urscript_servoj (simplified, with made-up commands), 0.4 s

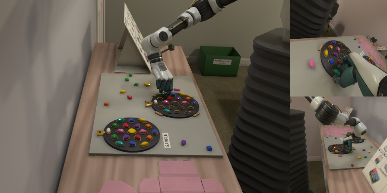R joints -15 57 91 95 -70 -87, 285 -429 835, 0 0 -100, 25 97 0, 15, tips 15 26 125, 15 69 124, 7 44 71, -9 39 63, -22 40 57. Torso joints 451. Base. Camera 1304 328 1510, -67 -57 -49, -67 74 6
servoj([-0.2560, 0.9905, 1.5798, 1.6553, -1.2138, -1.5153])
rq_move(215)
set_thumb([0.015, 0.026, 0.125])
set_index([0.015, 0.069, 0.124])
set_middle([0.007, 0.044, 0.071])
set_ring([-0.009, 0.039, 0.063])
set_little([-0.022, 0.040, 0.057])
set_torso([0.451])
set_base([0.000, 0.000, 0.0000])

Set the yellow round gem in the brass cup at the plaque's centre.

servoj([-0.2489, 1.0643, 1.5411, 1.7428, -1.2551, -1.5920])
rq_move(222)
set_thumb([0.015, 0.025, 0.125])
set_index([0.015, 0.069, 0.126])
set_middle([0.007, 0.043, 0.074])
set_ring([-0.009, 0.040, 0.065])
set_little([-0.021, 0.039, 0.059])
set_base([0.000, 0.000, 0.0001])
